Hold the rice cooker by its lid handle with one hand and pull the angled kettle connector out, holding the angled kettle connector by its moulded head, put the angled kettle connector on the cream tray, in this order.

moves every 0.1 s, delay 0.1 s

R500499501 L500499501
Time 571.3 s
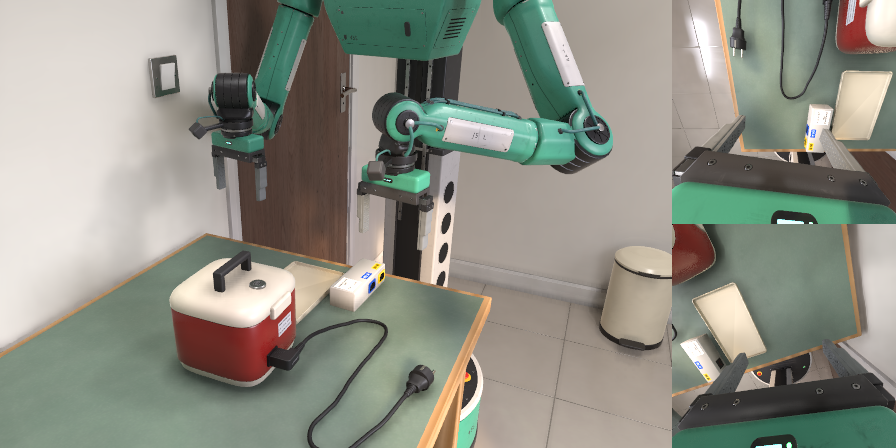C522 R447604535500600501419499559110e448581622 L523604478500600500419500559110e610565506

R501497494499499500500 L498500498500502501500
R502495484498499501492 L494501494499506503495
R503491470497498502500 L490502488498510505500
R504488458497497502493 L486503483498513507490
R505485449496496502500 L482505480498516508500
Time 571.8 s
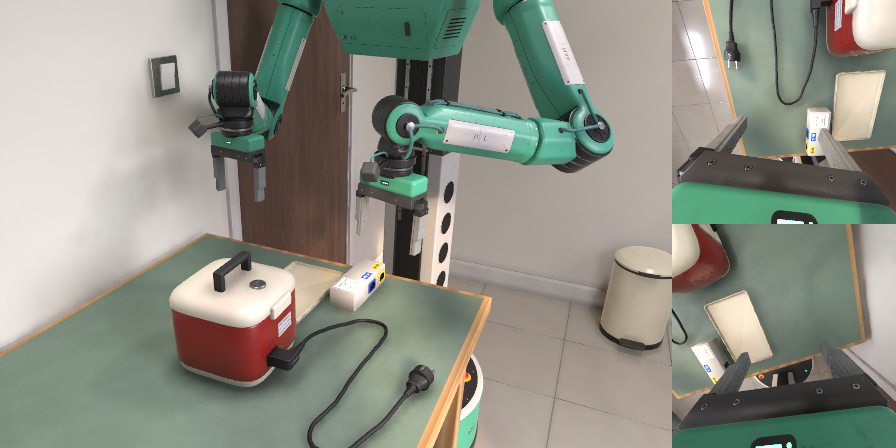C522 R448601524498600498417500556095e448578612 L519605473494600499428496569100e610564504

R505484446495495503492 L481505479498517508495
R505483446495495503500 L480505479497517509500
R505484446495496503493 L481504480497517509495
R505485446494496502500 L481505481497518509500
R505485445494496503492 L480505480497518509495
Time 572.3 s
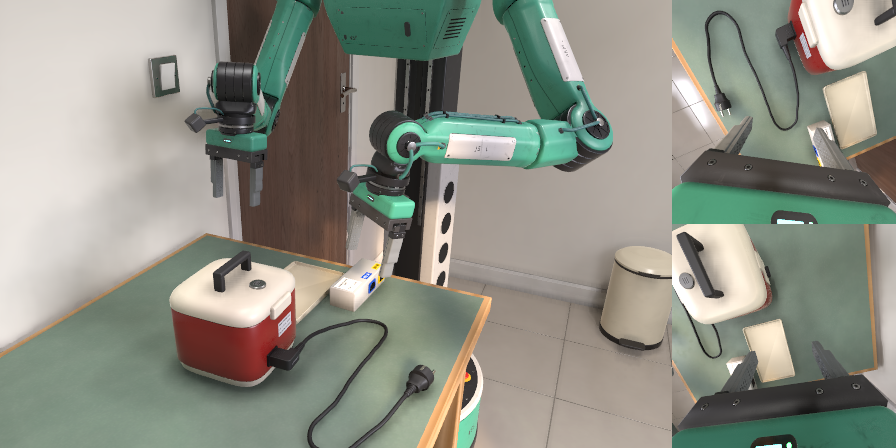C522 R451593495494599490413500550080e450569588 L510608462478598499454491588090e606561500

R504486445495495503500 L480506481498517509500
R504488445495495503493 L480505481498517509496
R505491446494496502500 L481506481497517509500
R505494446494496502493 L481506481497518509495
R504500452495496502500 L481507483497518509500
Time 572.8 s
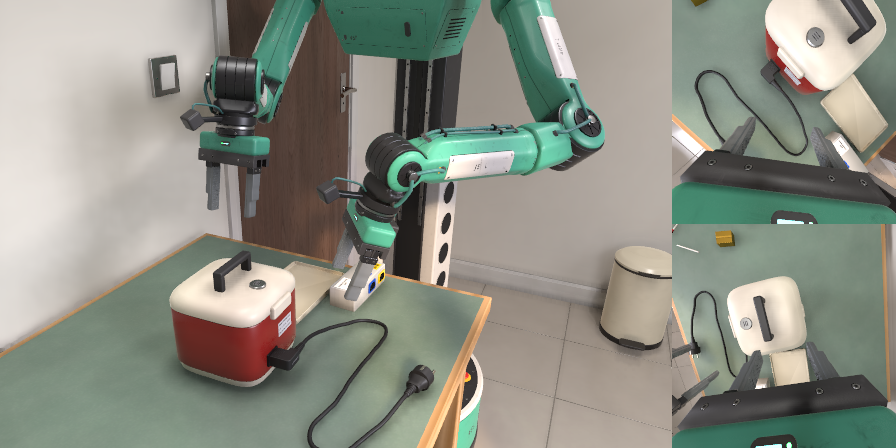C522 R454589465491598481410500543058e455554567 L499612451464593505486489598076e599560496

R503507460495497502492 L481507483497517509495
R501513473496498502500 L480508484497517509500
R500517485 L480509484498518509495
R499514495 L481510486498517509500
L482512487497516508495
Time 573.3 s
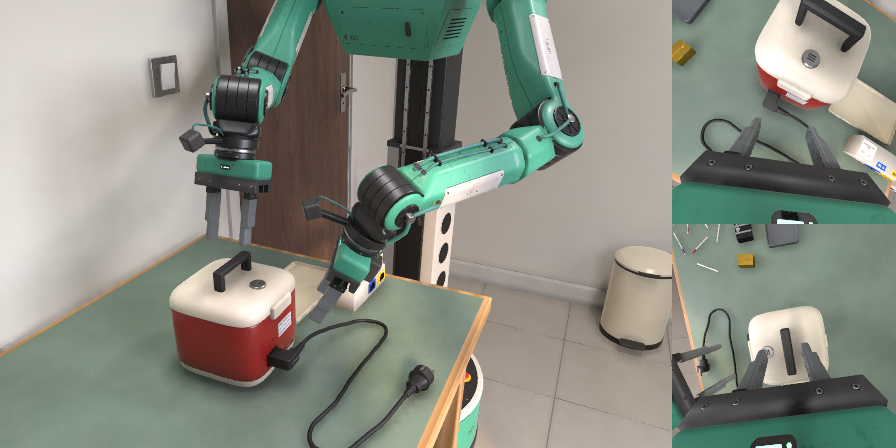C522 R455595452490597477408500540050e459545558 L490618441452586515519493598066e587558492

L484513491497515508500
L486512494497514507495
L489512497498510505500
L491513500499505502500
L494511501499502501500
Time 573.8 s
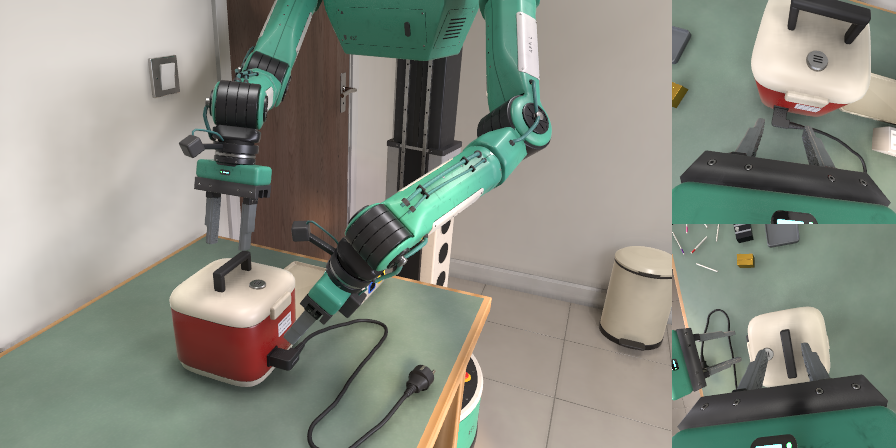C522 R455596452490597476408500540050e460546558 L483625437447582523539499592056e573556491

hold
hold
hold
L500499502
hold
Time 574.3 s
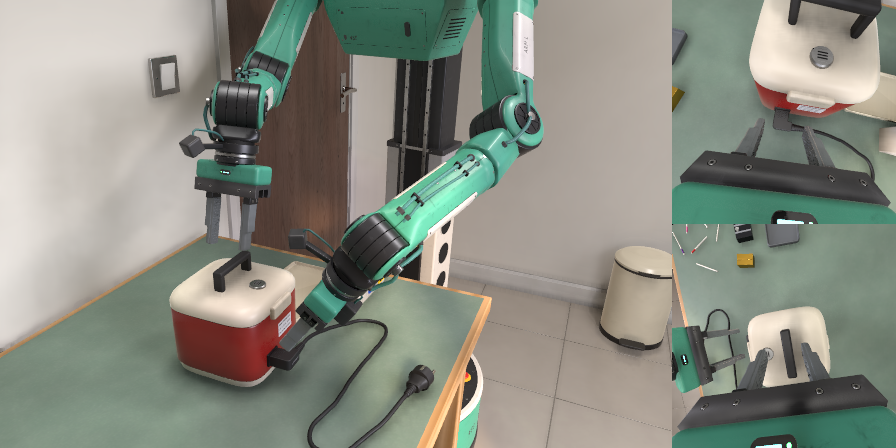C522 R455596452490597476408500540050e460546558 L482627437447582523540500592056e572556491

hold
R500498503 L500497503
L500497503
R500498503
hold
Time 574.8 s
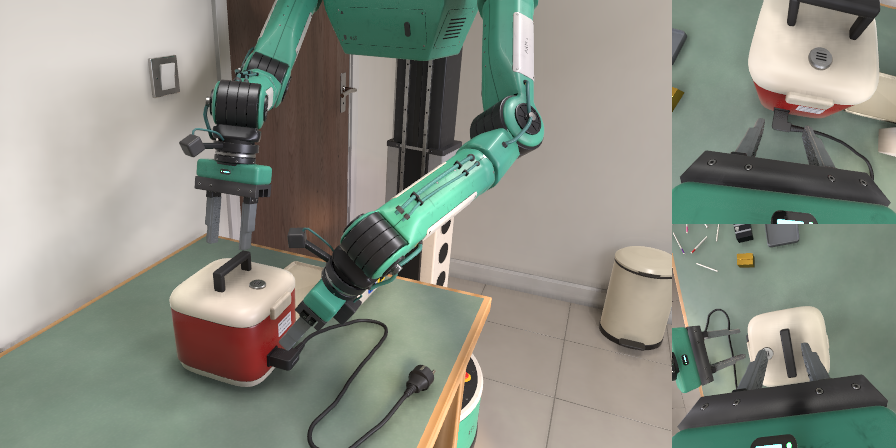C522 R455595452490597476408500540050e459546559 L482626438447582523539500592056e572557492

hold
R497509501 L496504503
R496519500500499500500 L493510504
R496525500 L490516506
R497524499 L489517506
R498519500 L490516506500500499500
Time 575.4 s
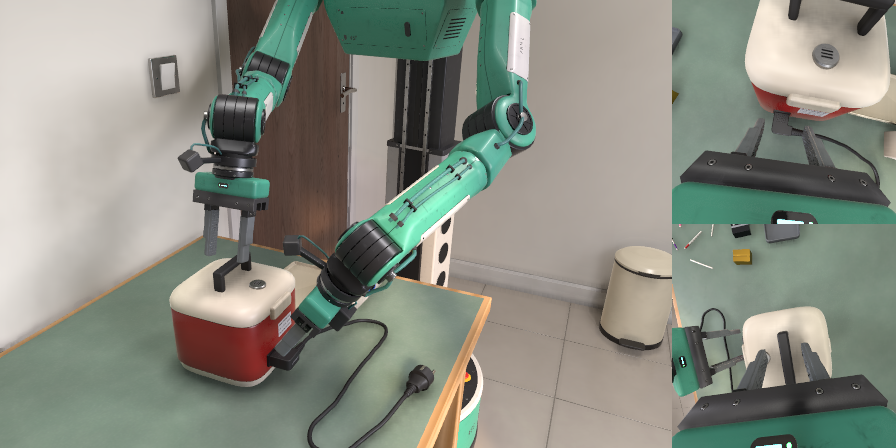C522 R454604451490597476408500539050e461545558 L479632439447582523540500592056e566557493

R499512501500500500460 L493512505
R500506502500500500460 L495509505
R500501502500500500460 L497506504
R500499502500500500480
L499499502
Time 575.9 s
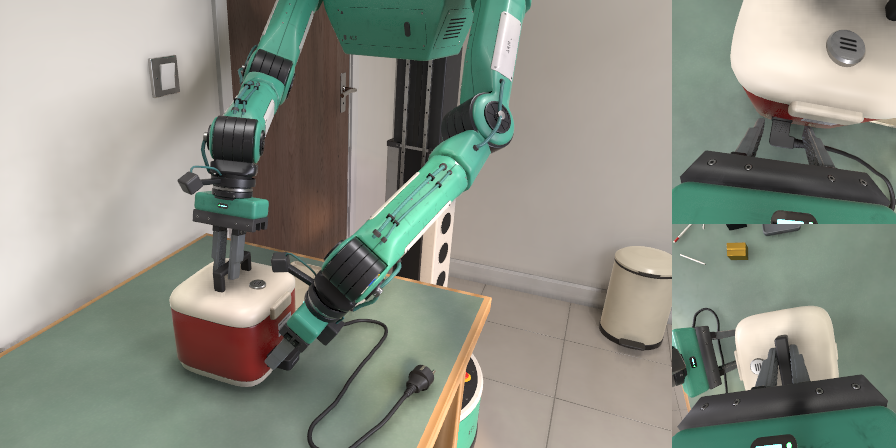C522 R453609451490597477408500539018e462544557 L475638440448582523540500592056e559556494

hold
L500498502500500500460
L501499502500500500460
L501499502500500500460
L501499502500500500490
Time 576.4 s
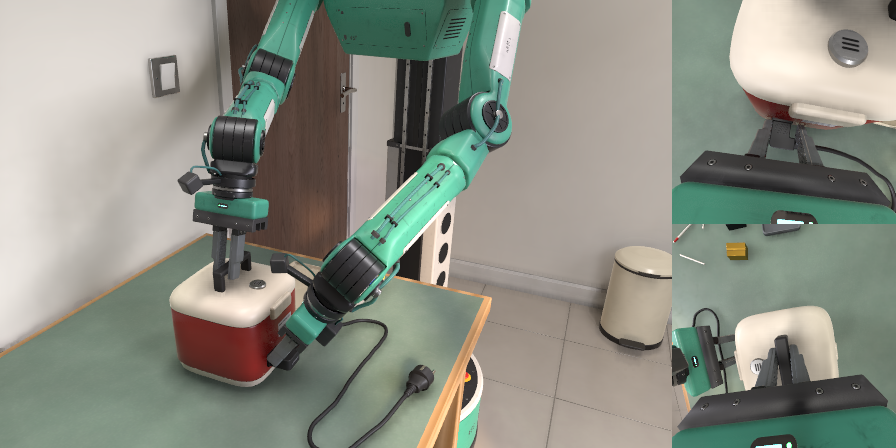C522 R453609451490597477408500539018e462544557 L475638440447582523540500592034e559555494

L501499502500500500490
R499502502 L502499501500500500490
R499505502 L503498501
R498507503 L505498500499499499500
R498509503 L507498499
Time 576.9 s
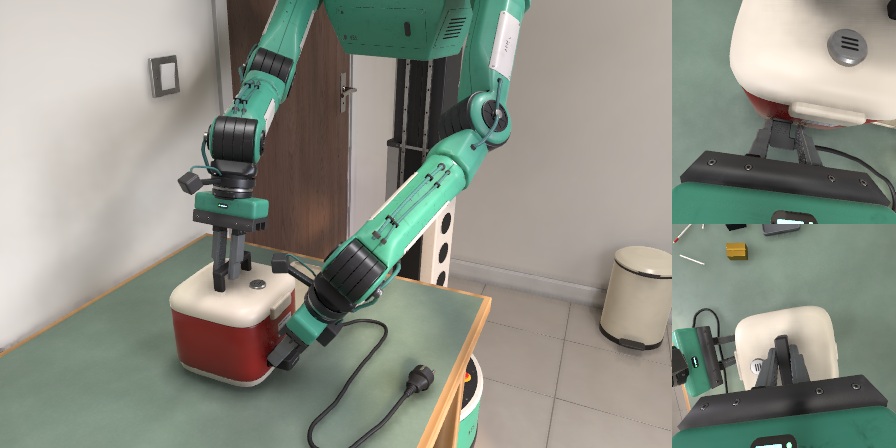C522 R453609451490597477408500539018e462543556 L475638440447582522539500592034e559556494

R497509503500500500500 L510498497500500498500
R496509504 L513498496
R495509504 L516498494
L520498493
L520498492499499497500
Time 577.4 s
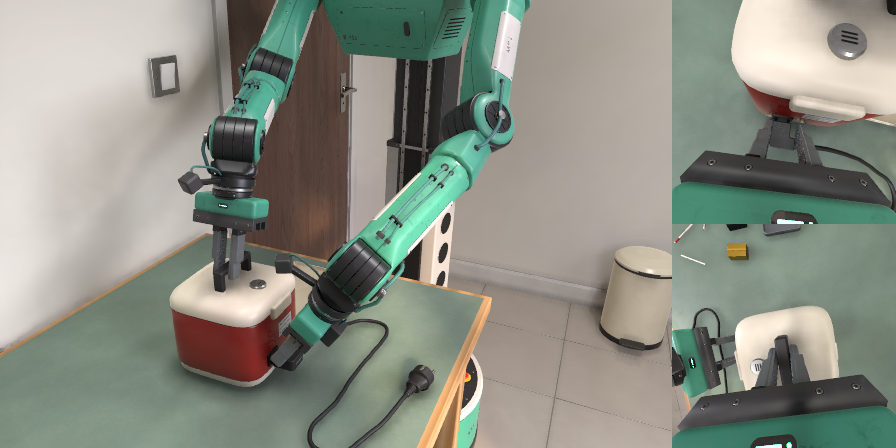C522 R453609451490597476408500539018e462544556 L480638438448582522539500592034e563556493

R495509504 L512498495
R496508503 L508499496
R497506503 L510499495
R498503503 L510499496
R499501502500500500500 L509499497
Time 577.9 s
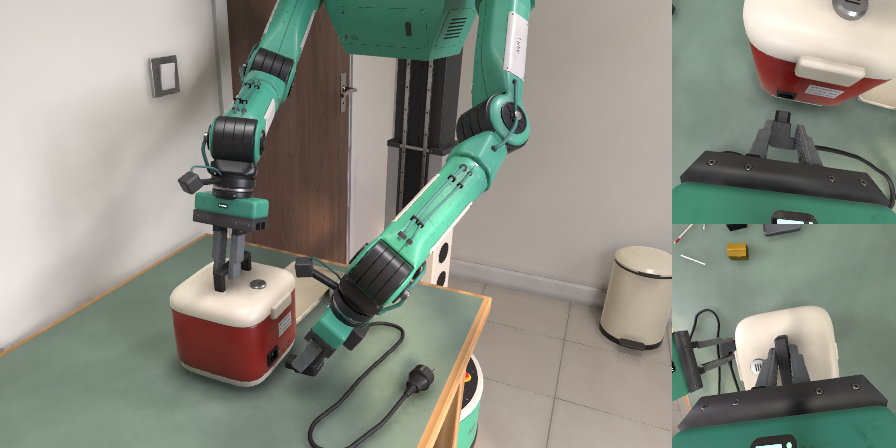C522 R453609451490597476408500539018e462544557 L486637435449583521538500592034e567556492

R500500502 L506499499
hold
R499500502
hold
L500498502
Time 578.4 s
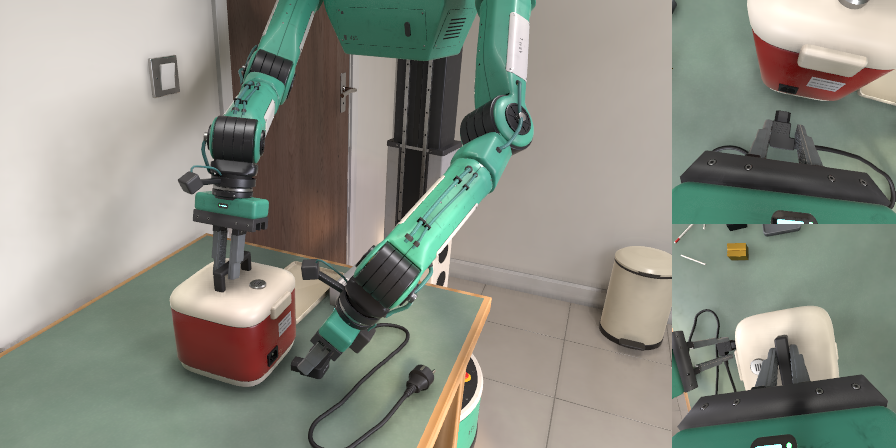C522 R453609451490597476408500539018e462544557 L488638435449583521538500592034e568557492

hold
R499500502500500500532 L501492502
L504482502
R499495503 L509472508500501500500
R502483504 L514465519500503500500e540503499
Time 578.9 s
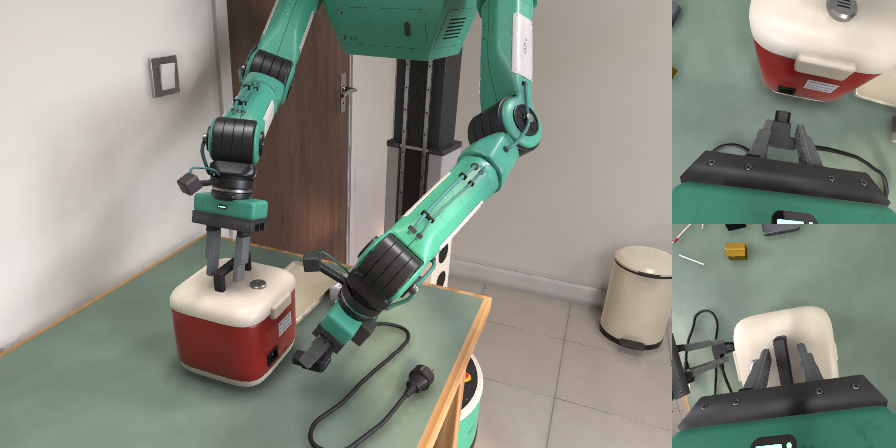C522 R453609451490597476408500539050e462545557 L489632436449583521538500592034e575558492

R500470507 L518466533500504500500
R496460511 L521472544501504501500
R488457516e481503508 L521483551501504501500
R479457520e476502510 L519490555501504501500
R474462522 L514494557501504500500
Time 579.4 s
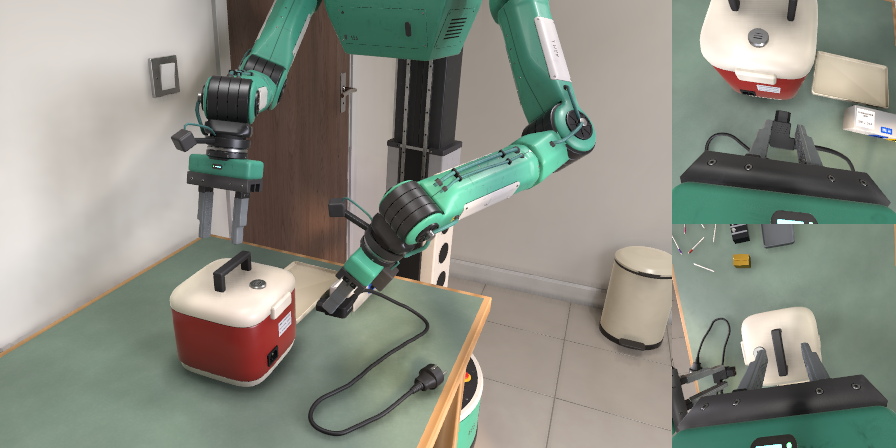C522 R449590456490597476408500539050e454548562 L499620458450583524544501590034e601562499

R474468521 L507495558501504500500
R477474519 L497495558501504500500
R481479515 L487495556501504501500
R487486511 L477496553501504501500
R493493506 L470496548501504500500
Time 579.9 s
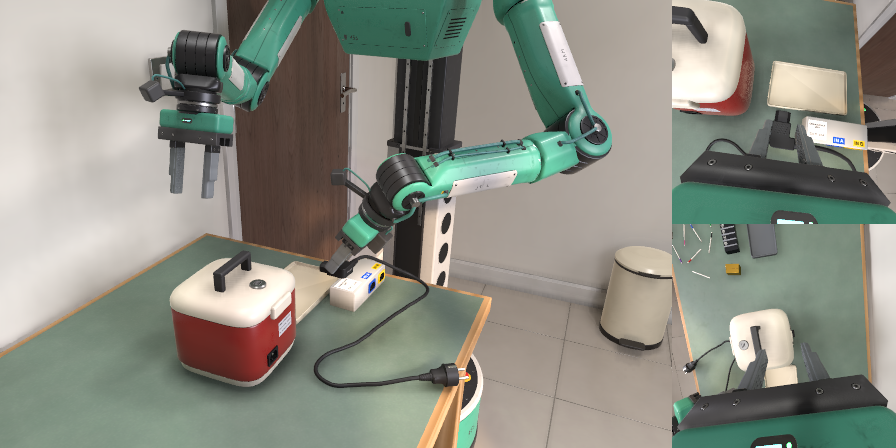C522 R438577464490597476408500539050e445549567 L495618486451583528550500587034e608566506

L464499545501504500500
L462505542500504500500
R500499501 L464516539500504500500
L470529532500504500500
L479539524
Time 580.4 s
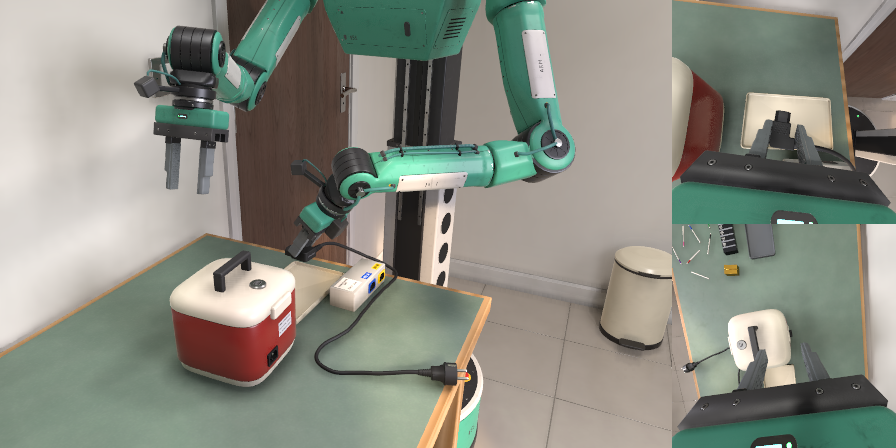C522 R438577464490597476408500539050e445549567 L477624506453582532557500582034e592573512

L489542513500501500500
L496539506500501500500
L500534503
L501525501
L501518501
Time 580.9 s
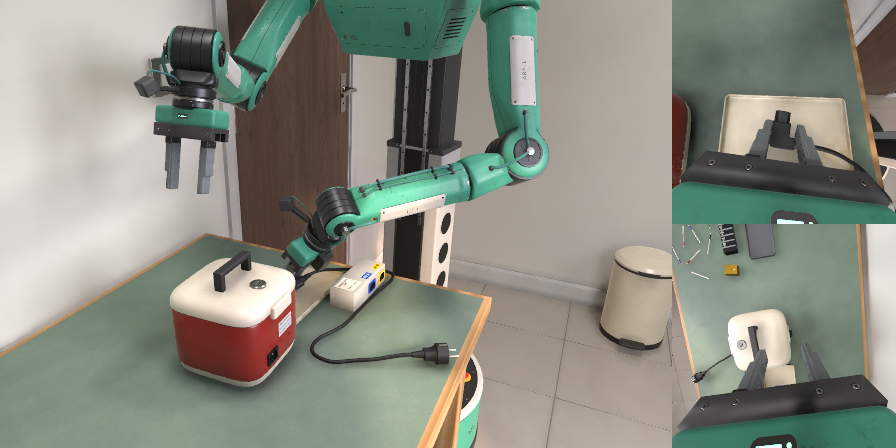C522 R438577464490597476408500539050e445549567 L474643509454582534558499581034e586576517

L501509500
L501504501
hold
hold
hold
hold
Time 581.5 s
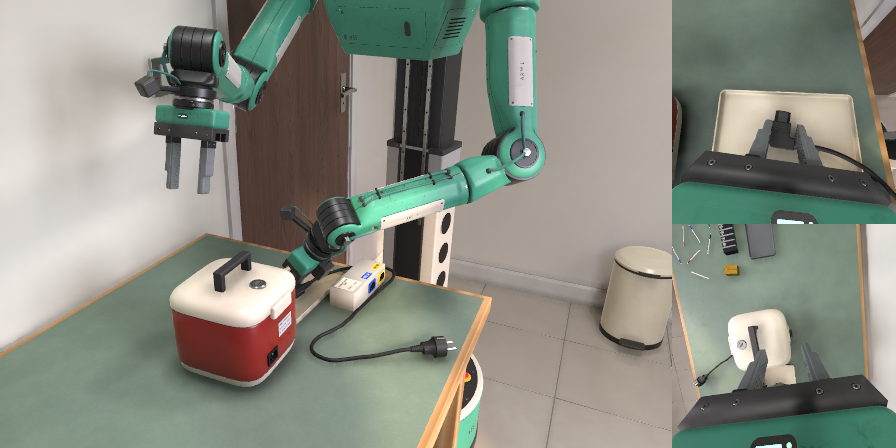C522 R438577464490597476408500539050e445549567 L474645509454582534558499581034e585576517

L501500501499500500522
L501497501
L501487501
L501475500
L502463499
L502456499
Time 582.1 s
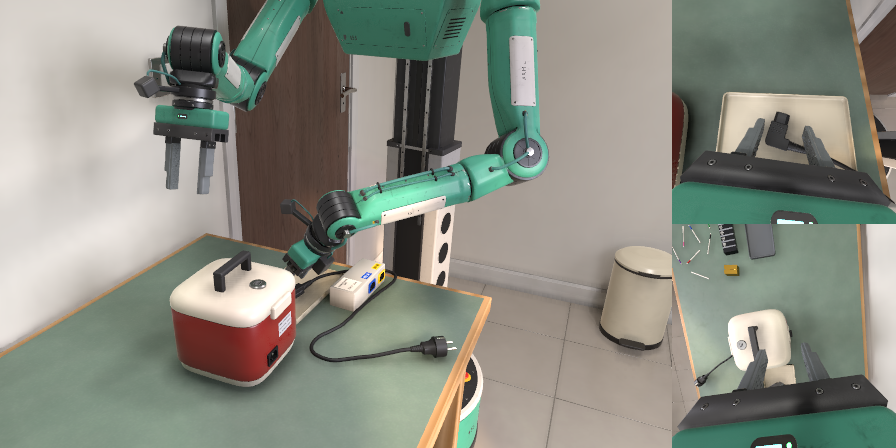C522 R438577464490597476408500539050e445549567 L474639509454582533558500581056e588575515

L502454499
L501457500
L501464501
L501471501501500500500
L501483501
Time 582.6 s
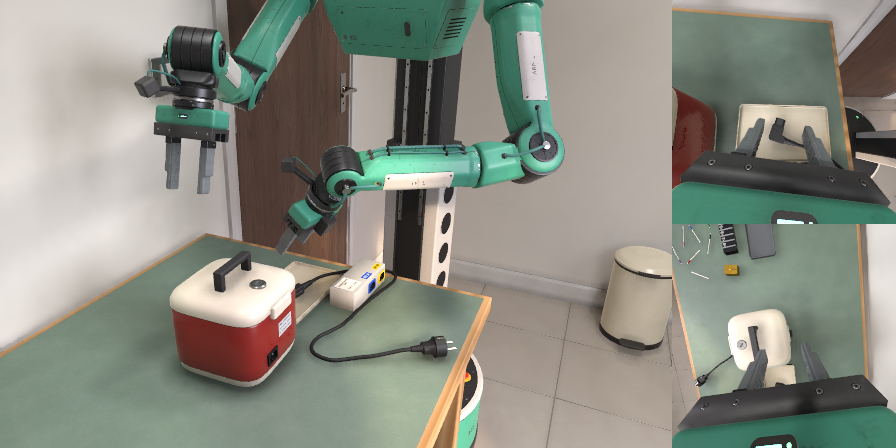C522 R438577464490597476408500539050e445549567 L475618508454582533558500581056e592572510

L500493501
hold
hold
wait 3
L501500500
hold
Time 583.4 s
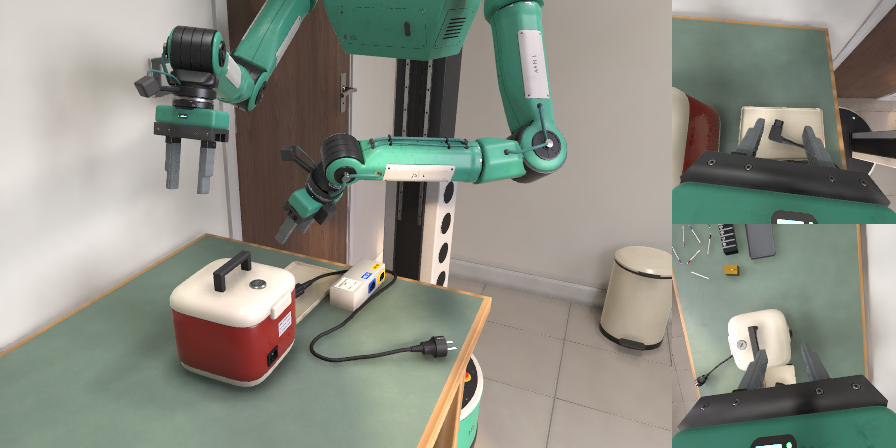C522 R438577464490597476408500539050e445549567 L475615508454582533558500581056e592571510

hold
hold
hold
hold
hold
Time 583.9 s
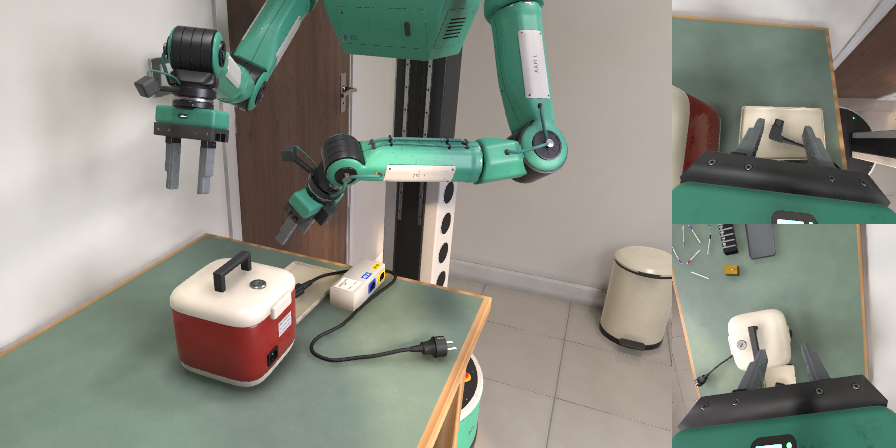C522 R438577464490597476408500539050e445549567 L475615508454582533558500581056e592571509

hold
hold
hold
hold
hold
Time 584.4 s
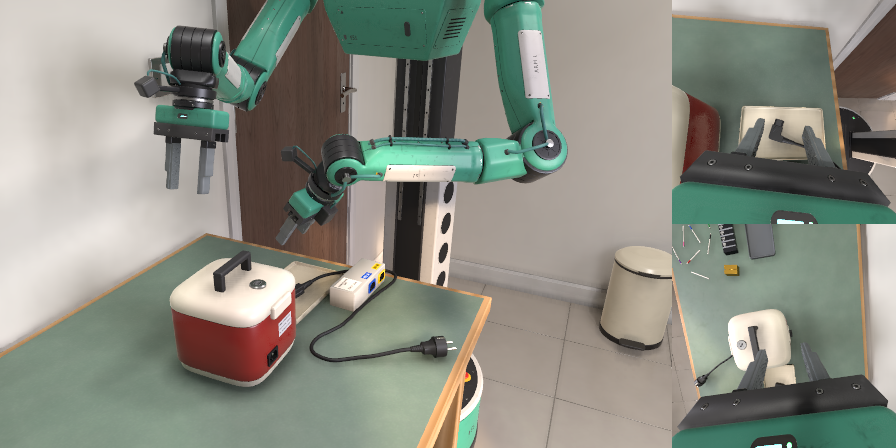C522 R438577464490597476408500539050e445549567 L475615508454582533558500581056e592571509

done
